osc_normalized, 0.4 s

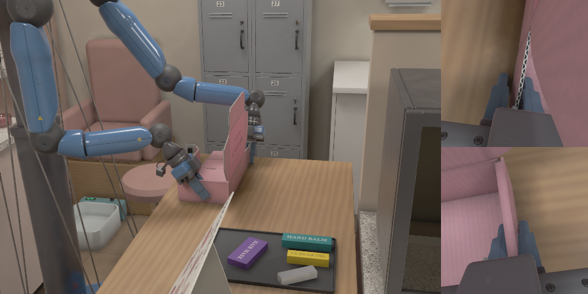R 491 -102 32, 59 -1 -80, -2 -100 0, 13. L 570 189 21, -3 -53 -85, -100 3 2, 18. Base. Camera 857 -1397 730, -22 90 -38, 97 22 -3

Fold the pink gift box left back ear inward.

[-0.004, 0.000, -0.068, 0.009, 0.004, 0.003, 1.00, -0.122, -0.005, 0.081, 0.060, 0.114, 0.378, 0.61, 0.000, -0.002, -0.001]
